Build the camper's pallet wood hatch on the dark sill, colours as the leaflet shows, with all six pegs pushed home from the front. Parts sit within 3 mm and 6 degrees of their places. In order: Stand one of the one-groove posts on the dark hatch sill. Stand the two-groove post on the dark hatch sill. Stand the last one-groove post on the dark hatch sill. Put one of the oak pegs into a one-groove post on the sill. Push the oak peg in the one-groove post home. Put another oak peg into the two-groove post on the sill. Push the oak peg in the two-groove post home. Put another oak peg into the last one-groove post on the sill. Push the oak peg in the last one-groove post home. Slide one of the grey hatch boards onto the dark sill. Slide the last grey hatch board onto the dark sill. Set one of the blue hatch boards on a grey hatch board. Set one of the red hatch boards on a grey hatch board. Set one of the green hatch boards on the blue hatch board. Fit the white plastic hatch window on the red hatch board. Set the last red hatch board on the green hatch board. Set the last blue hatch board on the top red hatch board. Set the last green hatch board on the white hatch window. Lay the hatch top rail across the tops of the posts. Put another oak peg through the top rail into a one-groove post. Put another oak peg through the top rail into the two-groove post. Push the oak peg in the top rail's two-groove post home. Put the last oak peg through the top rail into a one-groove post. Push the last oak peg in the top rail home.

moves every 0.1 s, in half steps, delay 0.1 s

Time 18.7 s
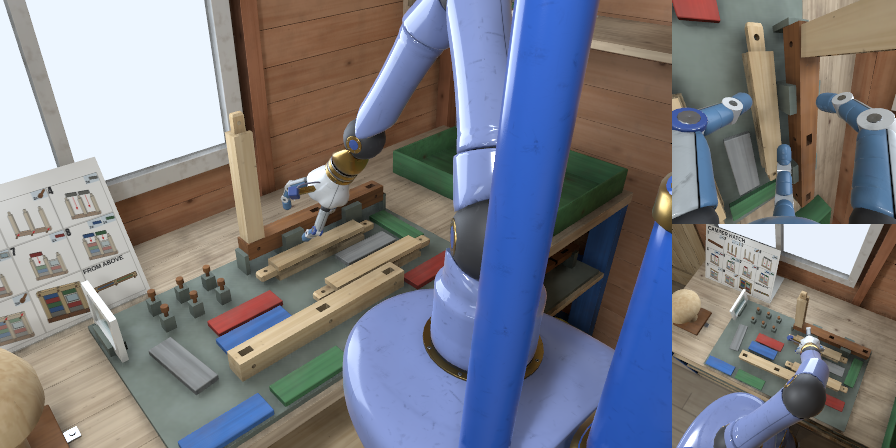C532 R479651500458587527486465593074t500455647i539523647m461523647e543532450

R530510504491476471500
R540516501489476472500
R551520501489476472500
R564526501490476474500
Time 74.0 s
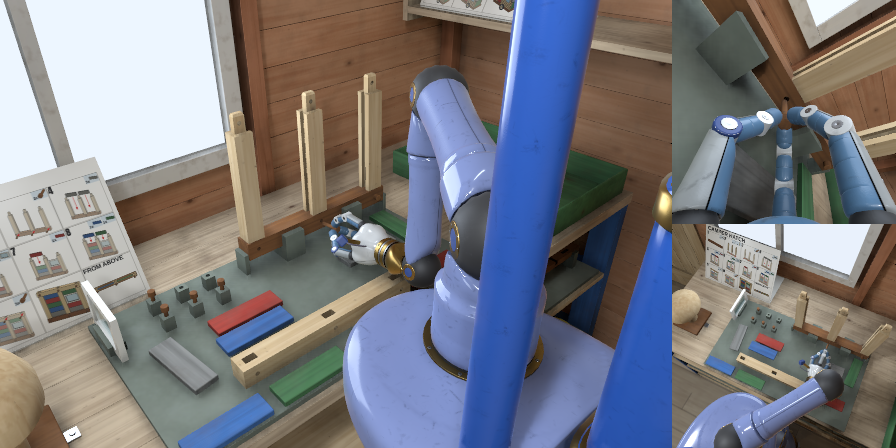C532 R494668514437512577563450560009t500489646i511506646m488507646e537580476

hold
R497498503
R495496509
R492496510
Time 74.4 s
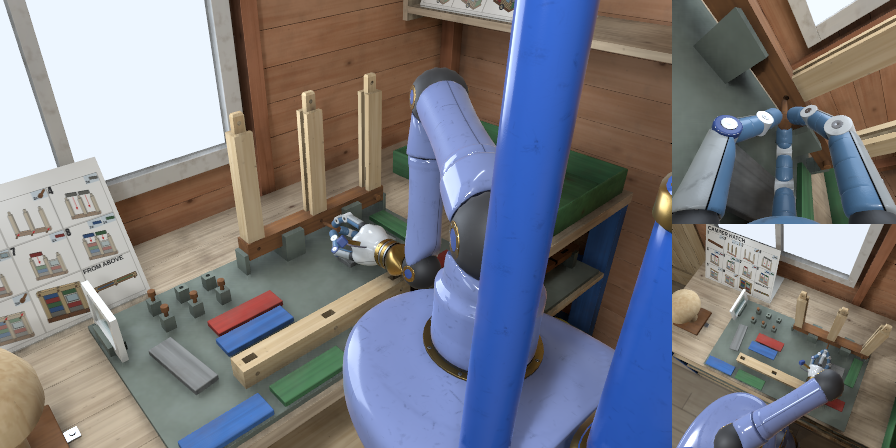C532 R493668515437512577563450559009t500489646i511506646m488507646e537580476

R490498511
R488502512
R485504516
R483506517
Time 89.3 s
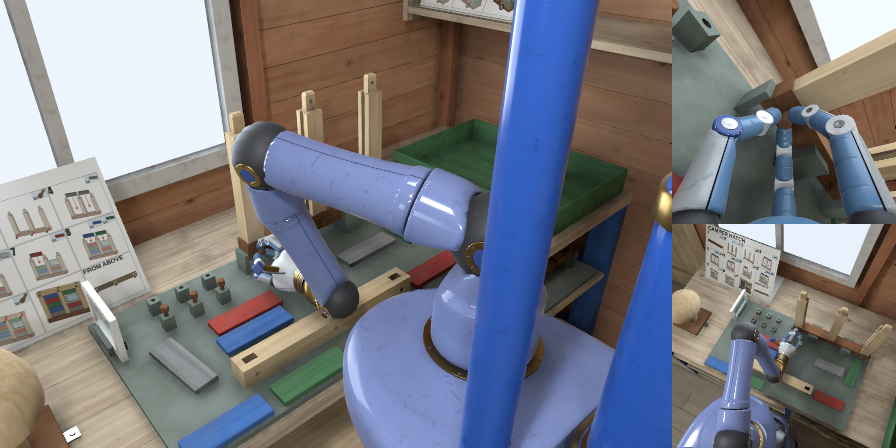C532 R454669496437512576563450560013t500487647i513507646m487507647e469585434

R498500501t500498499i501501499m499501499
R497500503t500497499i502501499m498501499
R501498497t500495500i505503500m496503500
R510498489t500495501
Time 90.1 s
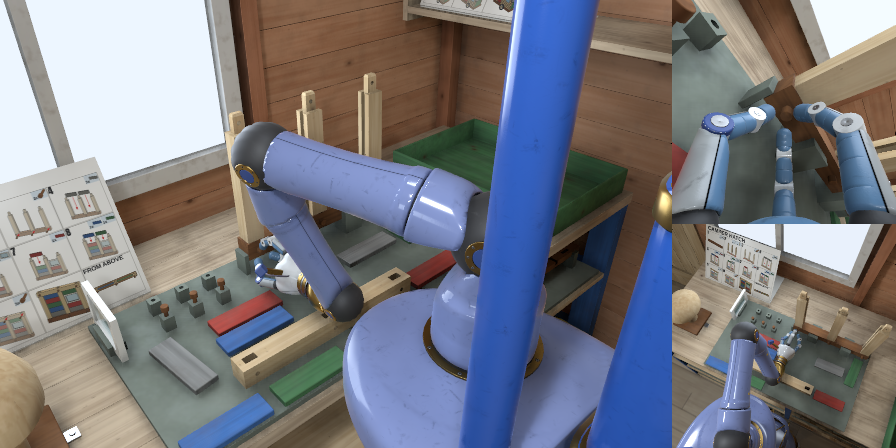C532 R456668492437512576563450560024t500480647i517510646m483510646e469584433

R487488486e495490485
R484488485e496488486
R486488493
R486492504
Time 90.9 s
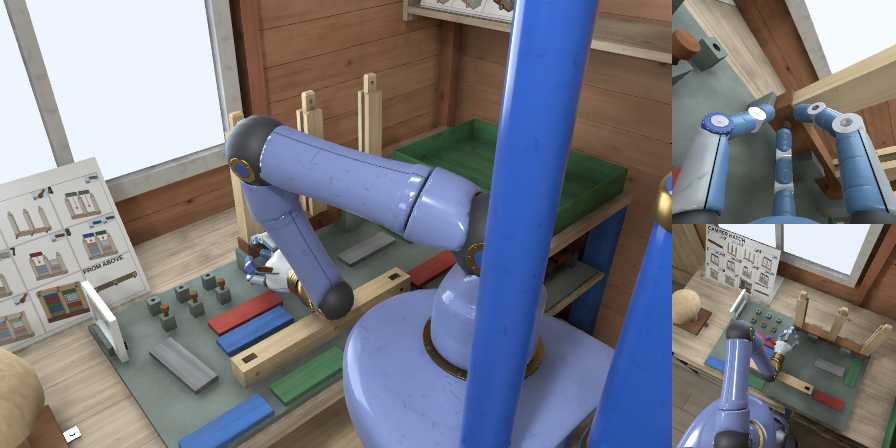C532 R451666492437512576563450560023t500480647i517510646m483509646e468581430

hold
R507500492t500497500i503501500m497502501
R517500483499500498500t500491500i508504500m491506501
R519500484496500491500t500486500i512507500m487508500
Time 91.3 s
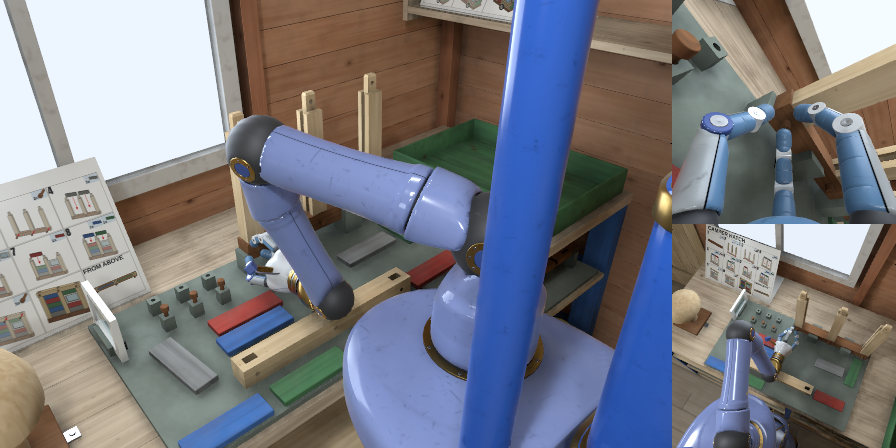C532 R453666490437513576562450560029t500477647i519511646m481511647e468581430

R517498490493498481500t500483500i515509500m485509500
R515496495492498473500t500482500i516509500m484509500
R517496499489498467500t500486500i514508500m487507500
R517496499488496464500i509505500e507436472
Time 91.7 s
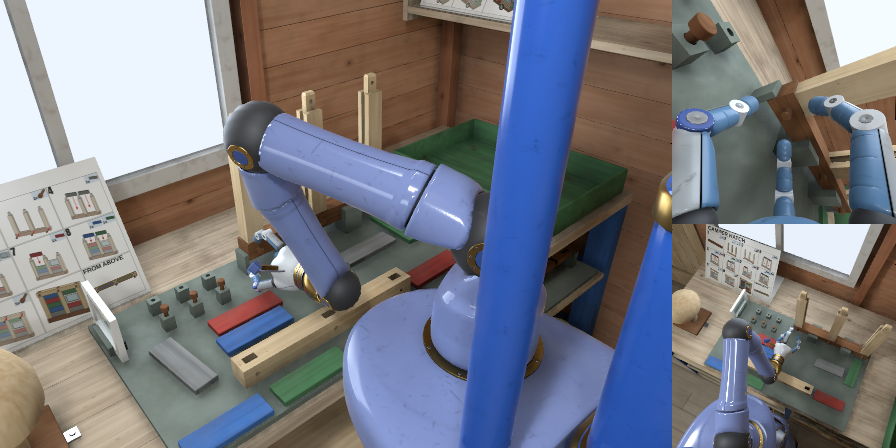C532 R456666489439528575552443564069t500457647i536521647m463521647e469572428

R517498499488496464500
R516498497488498464500
R519496498487498462500
R518496501485498463500
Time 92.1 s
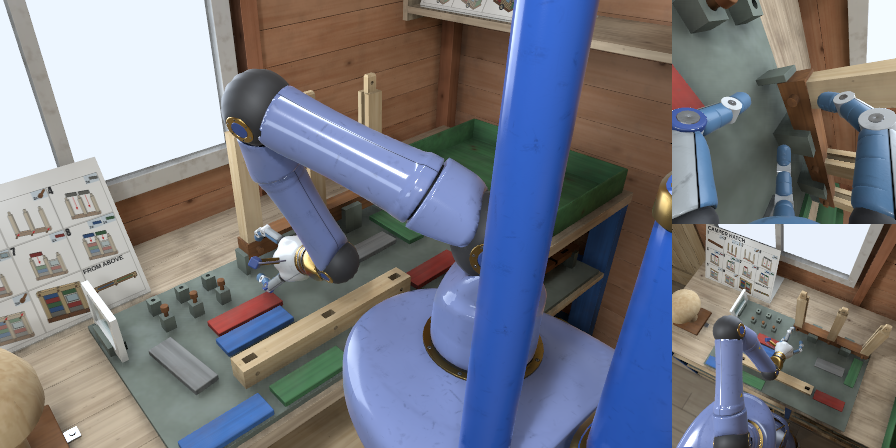C532 R460666488448549570535438570077t500453647i540523647m459523647e472560422

R518496501486496465500
R519496502486494465500
R519498502484494466500
R518498505482492466500
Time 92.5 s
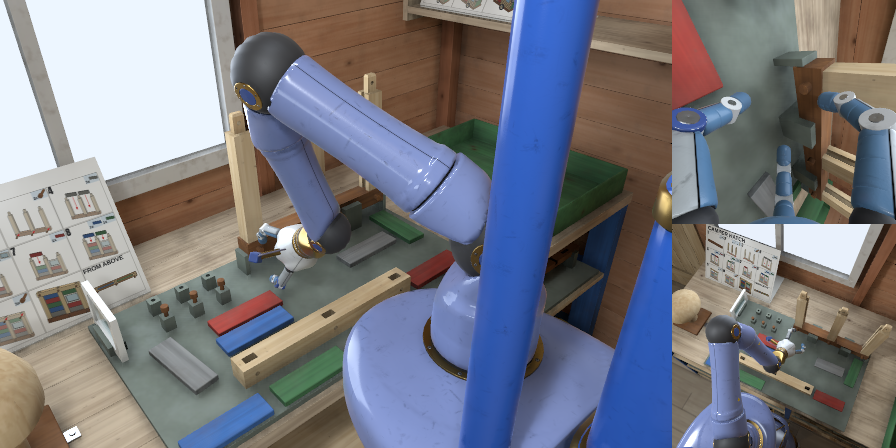C532 R465666488462570560514440578078t500453647i541524647m459523647e477549420

R517496508482490466500
R518496511481488469500
R519498513481486469500
R520498515479484470500
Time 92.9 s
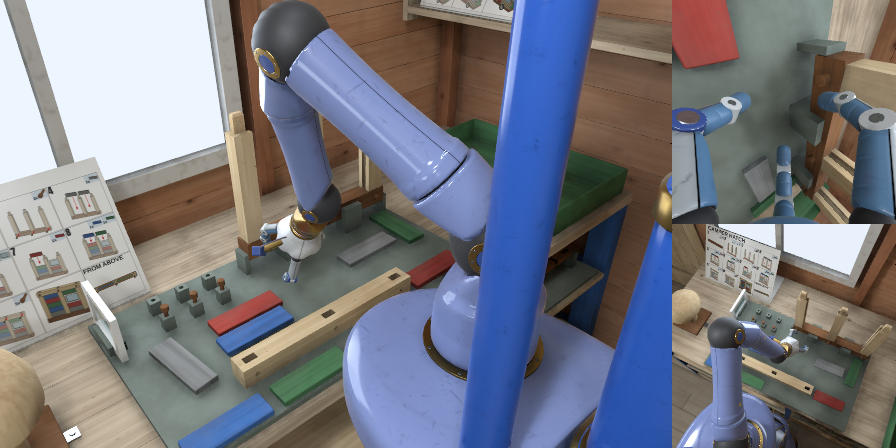C532 R469666490473583549496448585078t500453647i541524647m459523647e485541423

R522500514477482473500
R527500520477482475500
R532500527478480477500
R539502532479478479500
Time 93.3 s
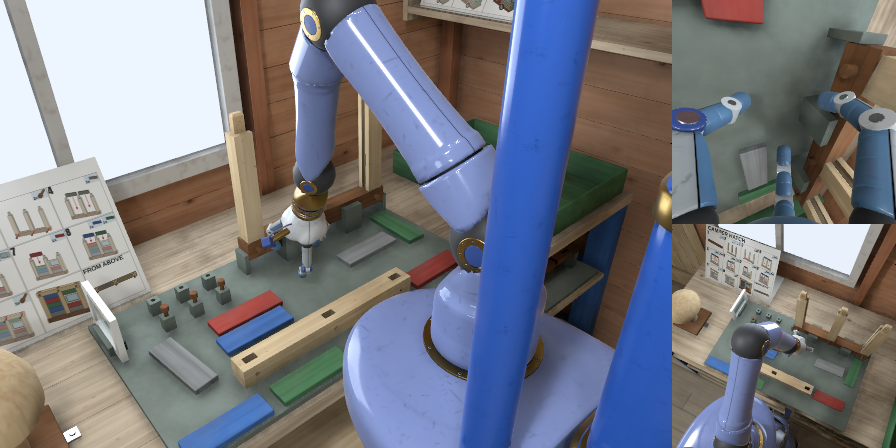C532 R476667494486594531473466590078t500453647i541524647m459523647e503536439

R548502542477476480500
R559506547476474482500
R568508552478474486500
R579514556479472488500
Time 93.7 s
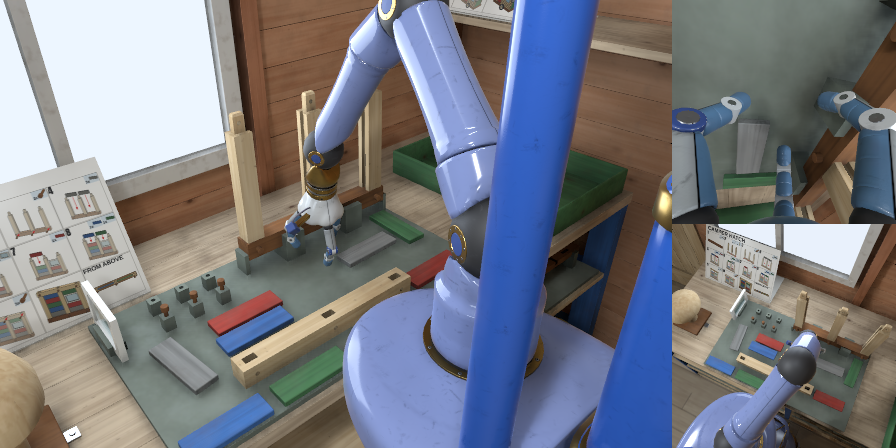C532 R487668502493598516455482588078t500453647i541524647m459523647e528542458

R584516558480472490500
R579516556482474491500e574554541
R566514547487478491500e554548530
R549510535490484493500
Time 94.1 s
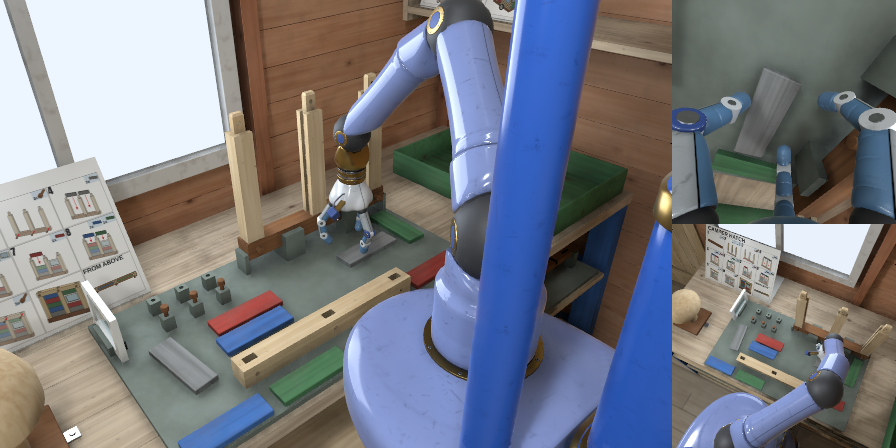C532 R504671513499600502439497579078t500453647i541524647m459523647e544553467

R532506522494490496500
R517504512
hold
hold
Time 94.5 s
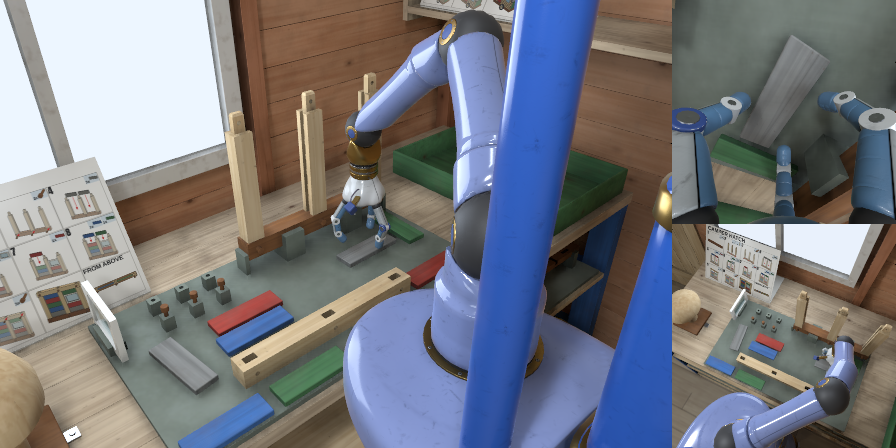C532 R508672516500600500435501576078t500453647i541524647m459523647e546557468

hold
hold
hold
R497498499
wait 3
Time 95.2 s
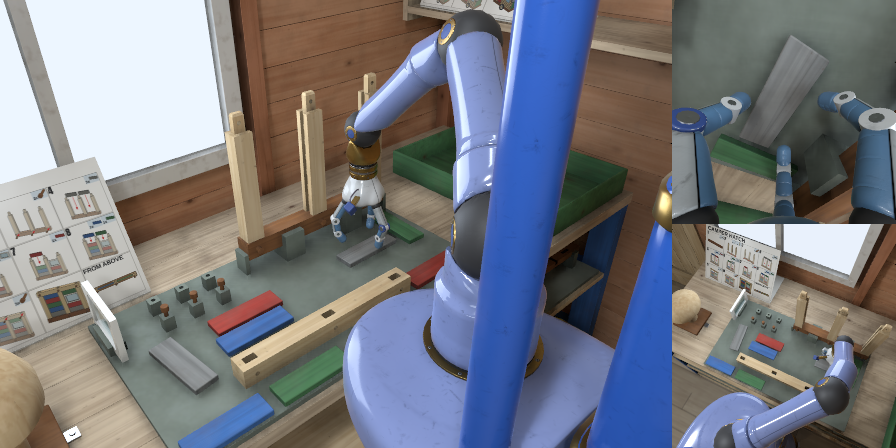C532 R508672516500600500435500576078t500453647i541524647m459523647e546556468

R500512500
R500526500
R500532500
R501528497500498500500
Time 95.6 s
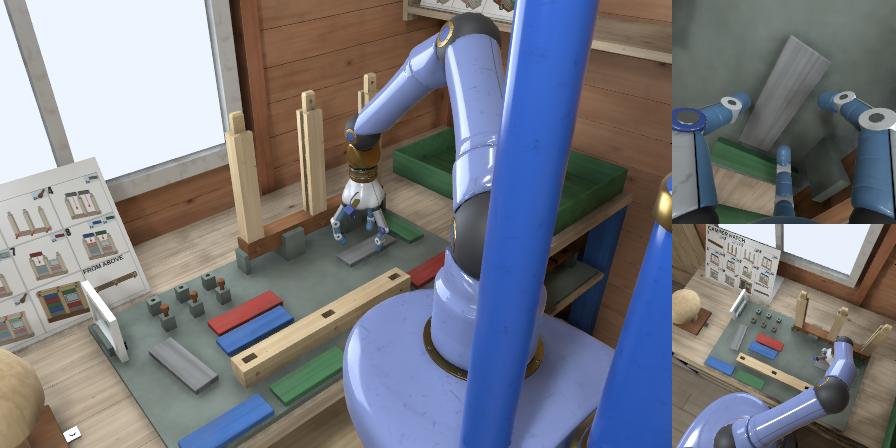C532 R508676516500600500435501576078t500453647i541524647m459523647e545559470

R502516499
R500506500500500500500
R500500500
hold
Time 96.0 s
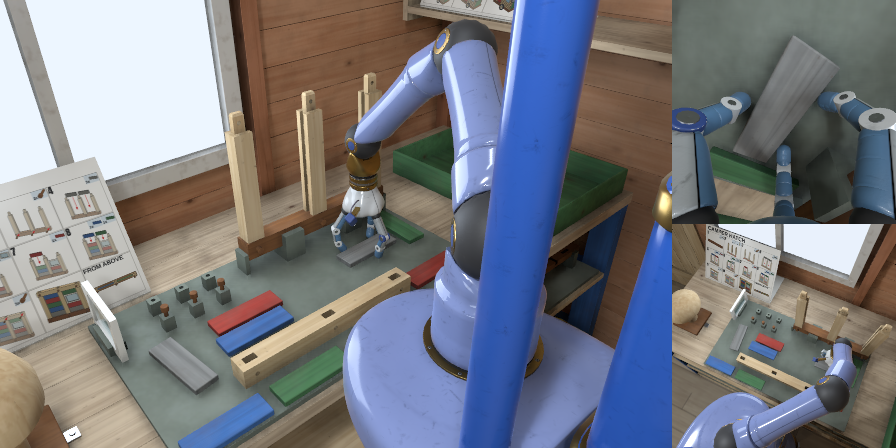C532 R508678516500600500435501576078t500453647i541524647m459523647e545560470

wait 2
Rt500513500i494496500m506497500
hold
Rm506497500
Rt500508499i495497500m505497500
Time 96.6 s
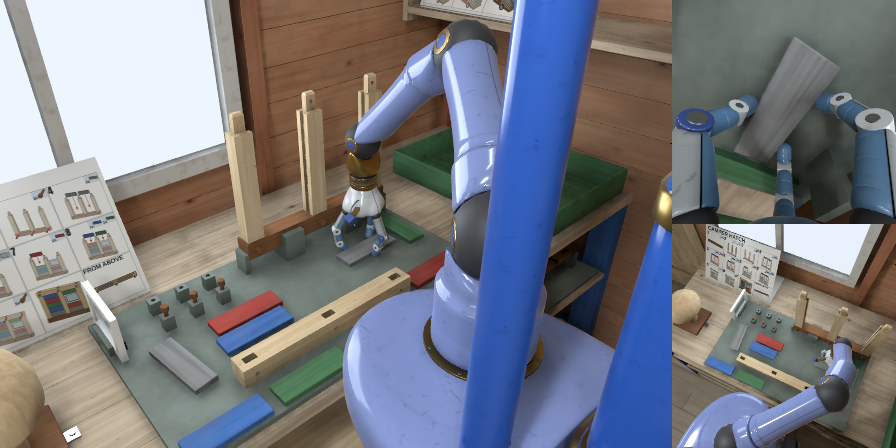C532 R508678516500600499435501576066t500462647i536522647m464522647e545560470

Rt500511498i494495500m506494500
Rt500515496i492493499m507492499
Rt500517495i492491498m507490498
Rt500518495i493489498m506488498
Rt500518494i496488498m505487498
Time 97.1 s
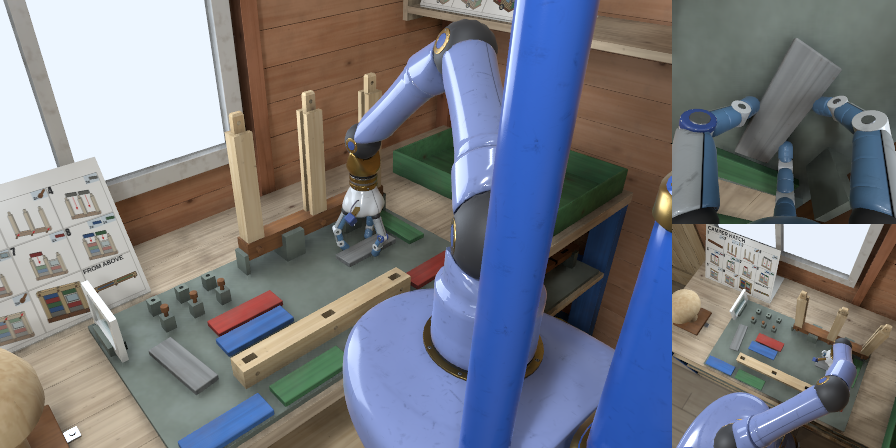C532 R508678516500600500435501576061t500464647i533522647m466522647e545560470

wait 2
R500486500
R500468500
R497446497507500506500
R492430497514500511500
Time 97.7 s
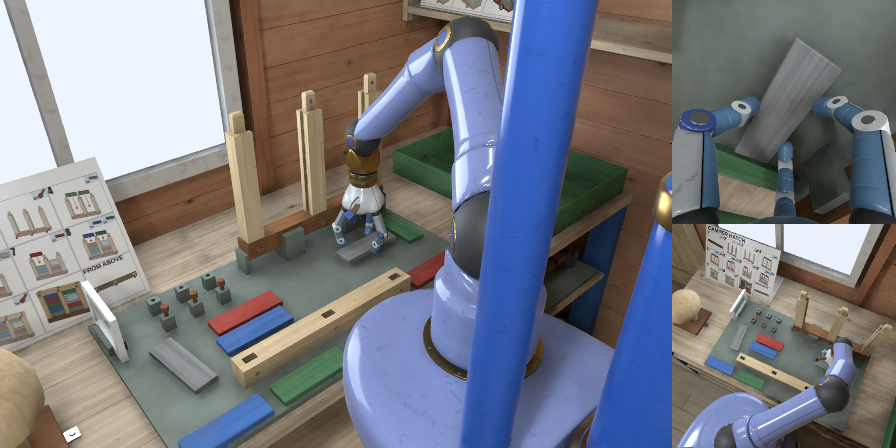C532 R508674516500600500435500576061t500464647i533522647m466522647e546555468

R489416494521498517500
R486408493525498521500
R485406492528498522500
R483408492528498522500e533432434
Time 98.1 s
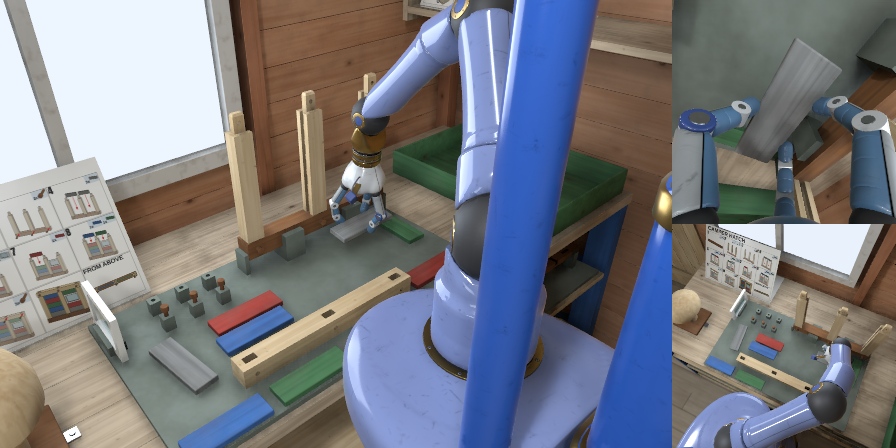C532 R504654515485597519436476573061t500464647i533522647m466522647e551539456

R484410494529498524500e532442432
R487412495527498525500
R486418493527498525500
R487424495529498524500
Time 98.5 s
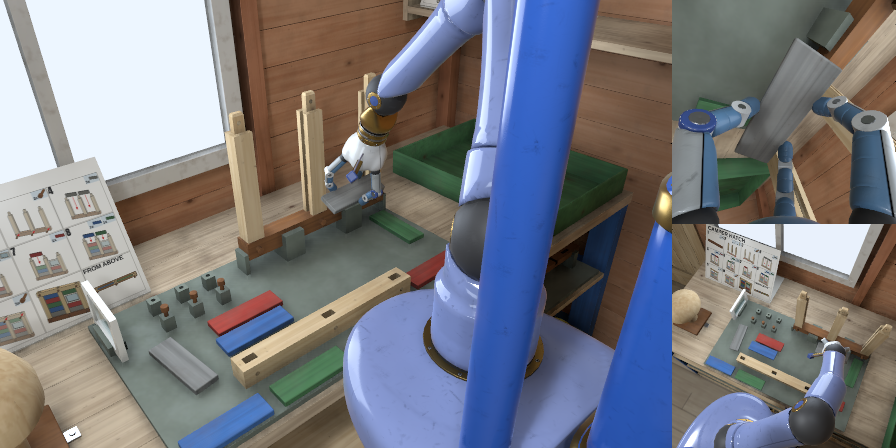C532 R501635514469587538441451564061t500464647i533522647m466522647e556527441

R488434497529498524500
R490442498527498525500
R493456499527498525500
R494466501528498527500
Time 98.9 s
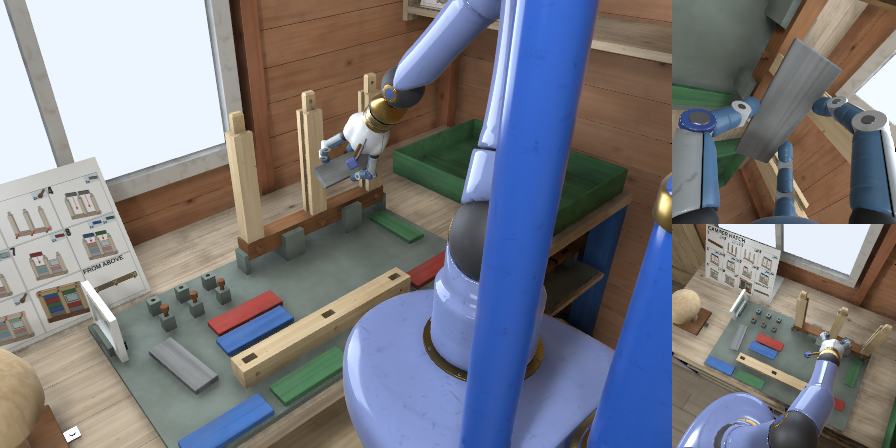C532 R498623514457573553450432553061t500464647i533522647m466522647e559522432

R492478502528498527500
R491486500528498527500
R481482498528498527500
R470472496528500527500
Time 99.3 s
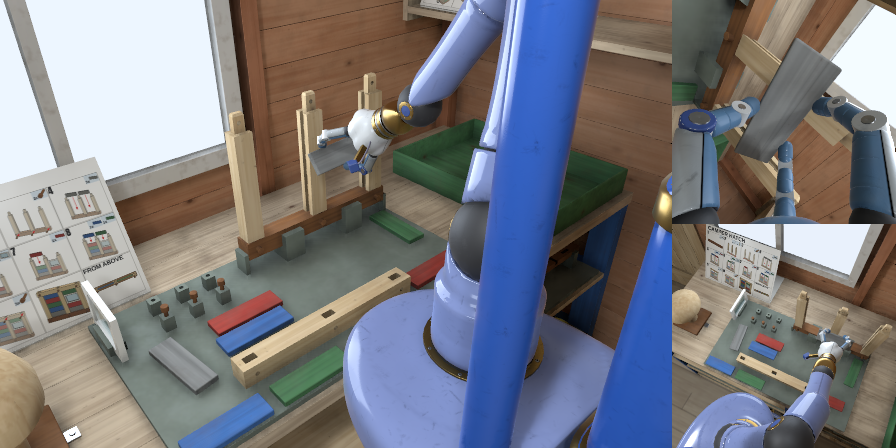C532 R495617515443549566466413535061t500464647i533522647m466522647e559522433

R455460492527502525500
R444452489527502525500
R434442486528502527500
R429438484528502527500
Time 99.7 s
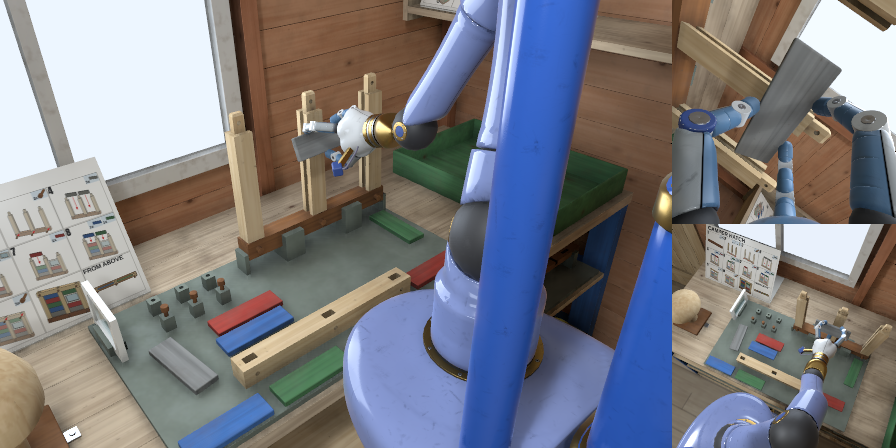C532 R486609513438528573480404520061t500464647i533522647m466521647e555523436

R432440485524502524500
R439448488520502519500
R455462492516502515500
R471476494511500510500
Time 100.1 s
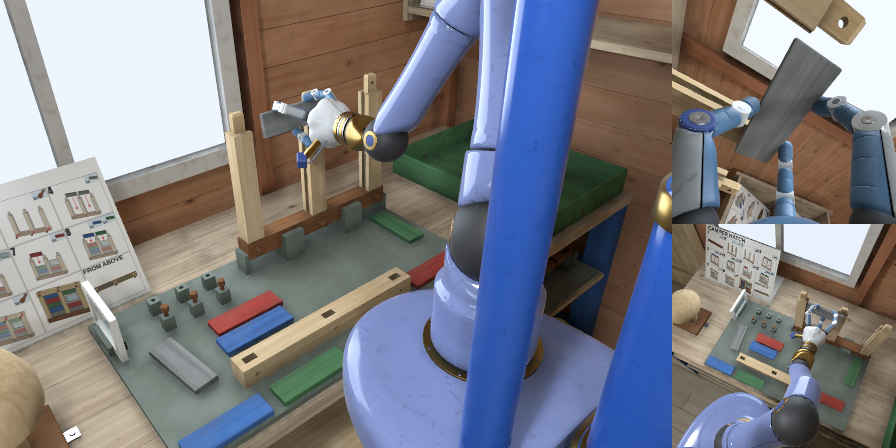C532 R472596511436506577496400504061t500464647i533522647m466522647e550525440

R485488496505500506500
hold
hold
hold
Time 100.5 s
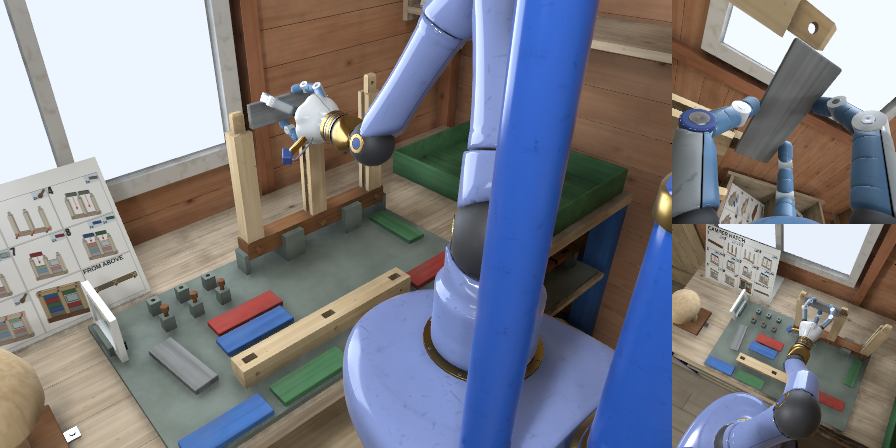C532 R469594510437501577499400500061t500464647i533522647m466521647e549526441

R496502506
R490504511501498502500
R487504515
R487504515
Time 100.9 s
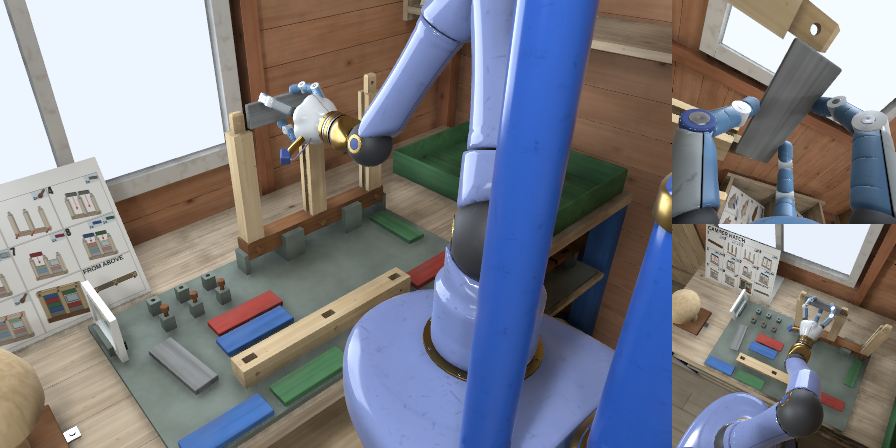C532 R468595512436500577500400500061t500464647i533522647m466521647e549528443

R487502515
R488500512
R493500508
hold
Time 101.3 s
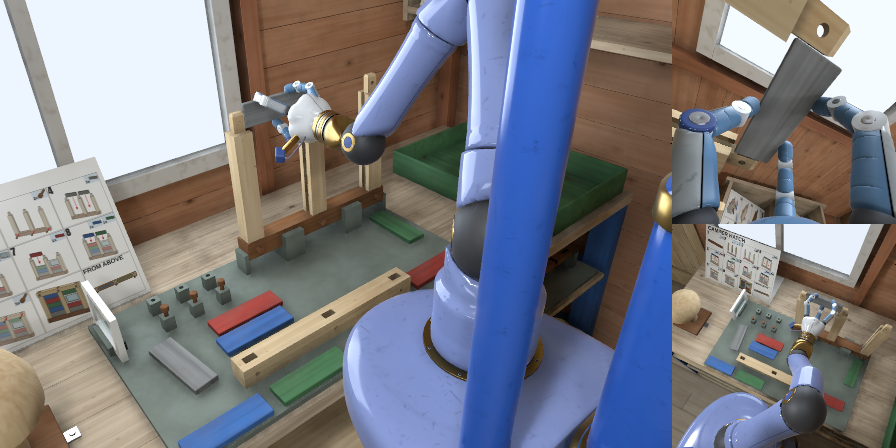C532 R465595515436500577500400500061t500464647i533522647m466521647e548529446

R500504500
R500510500
R500512500
R500512500
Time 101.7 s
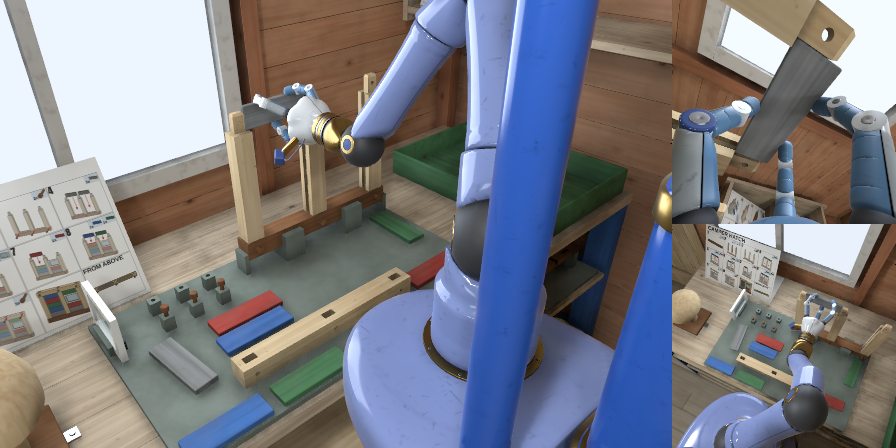C532 R465597515436500577500400500061t500464647i533522647m466522647e548530447

hold
R500502500
hold
hold
R500514500
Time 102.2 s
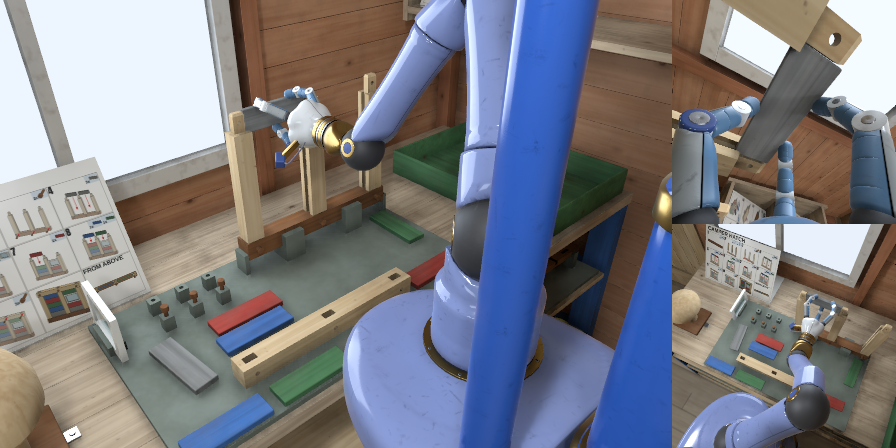C532 R465598515436500577500400500061t500464647i533522647m466522647e548531448

R500530500
R500552500
R503568501
R500578500
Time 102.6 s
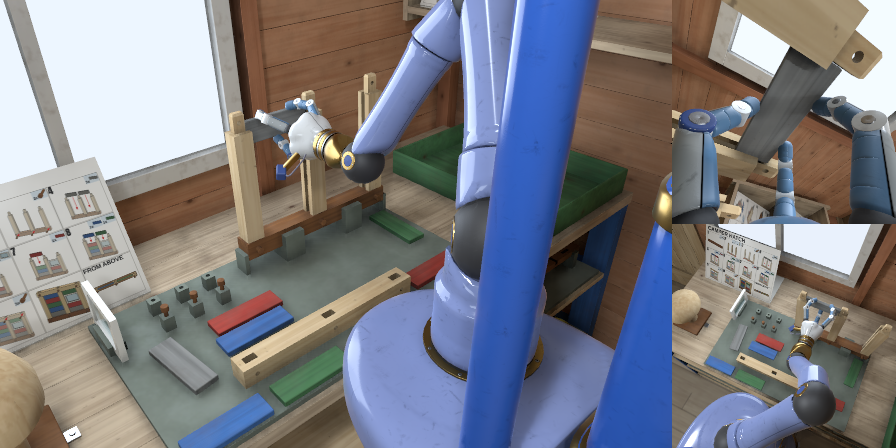C532 R465608515436500577500400500061t500464647i533522647m466521647e547539456

R500584500
R500588500e491580557
R502588499501502497500e493582552
R502586499
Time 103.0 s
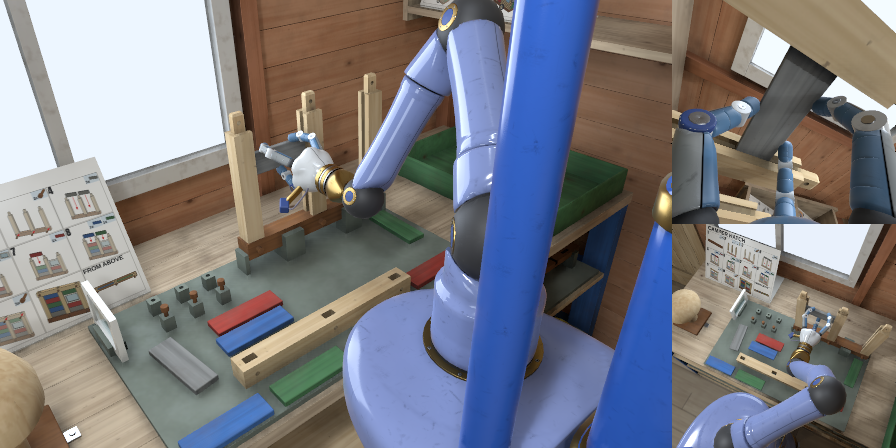C532 R465626515436500577500400500061t500464647i533522647m466522647e545555468

R500584500
R500580500
R500572500
R502556499
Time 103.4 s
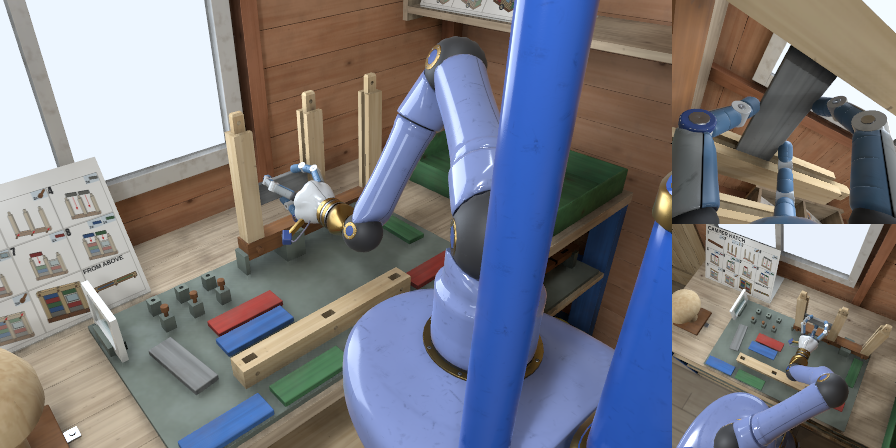C532 R465644515436500577499400499061t500464647i533522647m466522647e542570474

R502538499
R500518500
hold
hold
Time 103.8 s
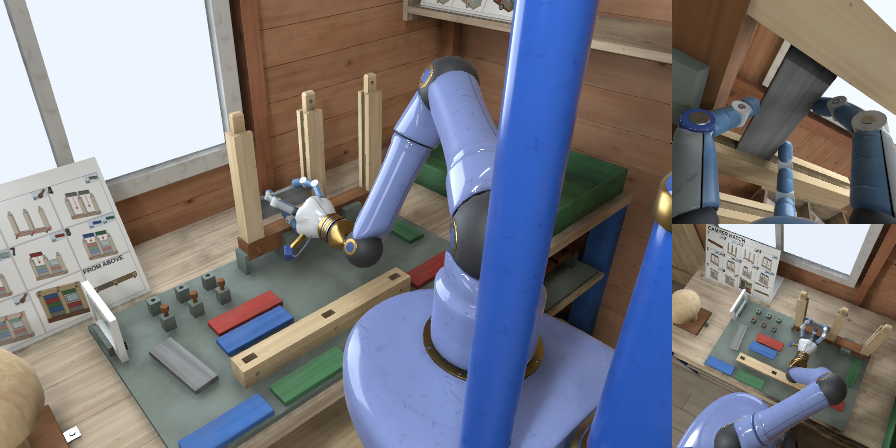C532 R465648515436500577499400499061t500464647i533522647m466521647e541575475

hold
R502500499t500501500i501499500m503494499
Rt500499500i499500500m501500500
R502500499i501500500m499501500
R503500497t500500499i502501500m498501500
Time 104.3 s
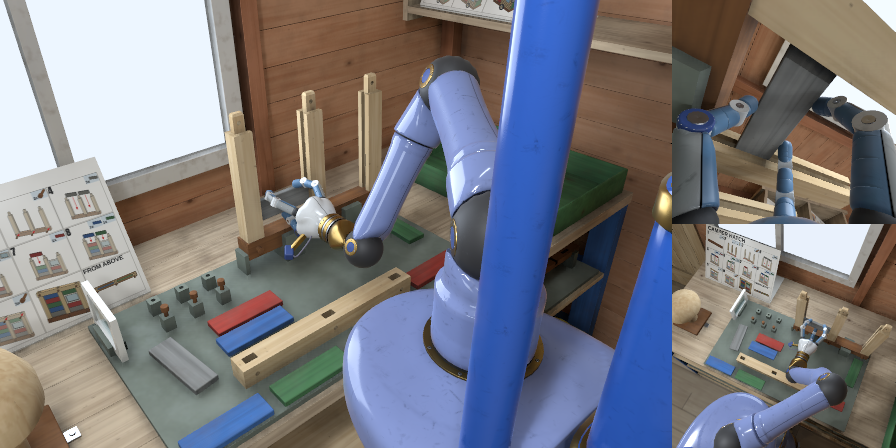C532 R466648515436500577499400500064t500461647i533522647m466522647e541575475

R505504496t500499500i503501500m497501500
R507506492t500498500i503501500m496501500
R510506489t500491500i507503500m493503500
R512504483i505501500m495502500
